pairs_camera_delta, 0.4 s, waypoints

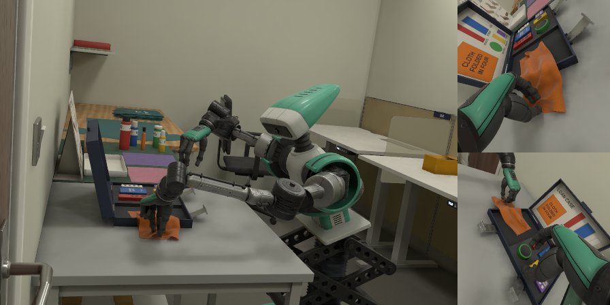R -129 34 1777, -20 98 7, -62 -7 -78, 44, tips 15 17 124, 24 76 126, 6 77 126, -10 40 66, -21 39 60. L -202 221 1466, -14 96 24, 49 28 -83, 10, tips 15 -34 125, 24 -59 126, 6 -59 126, -10 -41 63, -21 -39 58. Base. Camera 541, 12 -97 -19

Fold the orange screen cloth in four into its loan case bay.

R: position x=+0 y=+0 z=+0 grip=-1 thumb thumb_x=+0 thumb_y=+0 thumb_z=+0 index index_x=+0 index_y=-1 index_z=+0 ring ring_x=+0 ring_y=+0 ring_z=+0 little little_x=+1 little_y=+0 little_z=-1 | L: position x=+6 y=-45 z=-19 rotation rx=+2.5 ry=+2.8 rz=+1.9 grip=+15 thumb thumb_x=+0 thumb_y=+9 thumb_z=-1 index index_x=+0 index_y=-10 index_z=+0 middle middle_x=+0 middle_y=-11 middle_z=+0 ring ring_x=+0 ring_y=+0 ring_z=+3 little little_x=+0 little_y=+0 little_z=+0 | base forward=+0 left=+0 turn_left=+0.0
